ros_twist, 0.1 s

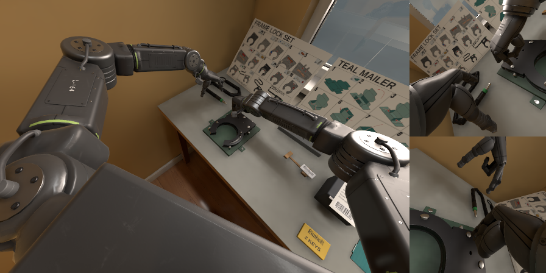R 611 95 835, 10 8 -99, 77 63 13, 0, tips 18 37 68, 15 39 104, 5 37 62, -9 33 56, -19 32 50. L 634 222 891, 0 0 -100, -76 65 0, 81, tips 13 11 103, 20 -89 104, 6 -90 105, -9 -33 55, -18 -33 50. Base. Camera 120 31 1366, 49 22 -84, 40 -91 0

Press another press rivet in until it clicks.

right_twist: {linear: {x: 0.008, y: -0.145, z: 0.002}, angular: {x: 0.00, y: 0.00, z: 0.00}}
right_gripper: {position: 0.000}
right_thumb: {thumb_x: 0.000, thumb_y: 0.000, thumb_z: 0.000}
right_index: {index_x: 0.001, index_y: -0.010, index_z: 0.001}
right_middle: {middle_x: 0.000, middle_y: 0.000, middle_z: 0.000}
right_ring: {ring_x: 0.000, ring_y: 0.000, ring_z: 0.000}
right_little: {little_x: 0.000, little_y: 0.000, little_z: 0.000}
left_twist: {linear: {x: -0.006, y: -0.003, z: 0.006}, angular: {x: 0.00, y: 0.00, z: 0.00}}
left_gripper: {position: 0.081}
left_thumb: {thumb_x: 0.000, thumb_y: 0.000, thumb_z: 0.000}
left_index: {index_x: 0.000, index_y: 0.000, index_z: 0.000}
left_middle: {middle_x: 0.000, middle_y: 0.000, middle_z: 0.000}
left_ring: {ring_x: 0.000, ring_y: 0.000, ring_z: 0.000}
left_little: {little_x: 0.000, little_y: 0.000, little_z: 0.000}
cmd_vel: {linear: {x: 0.000, y: 0.000}, angular: {z: 0.00}}
